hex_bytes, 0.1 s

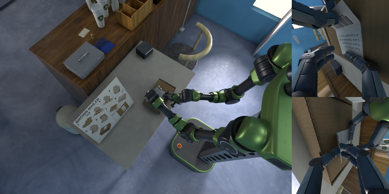R 203 1289 552, -68 59 44, -49 -81 32, 0, tips 0 -7 145, 12 5 147, -12 6 146. L 135 1289 599, 44 59 68, -59 76 -28, 23, tips 0 17 143, 12 -23 147, -12 -23 146. Base. Camera 2170, 3 92 39, 100 -4 0

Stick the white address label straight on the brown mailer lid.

801818805806803804FFF8007F080280081080380080F803800800800800800800B03800811802800800800800800800800800800
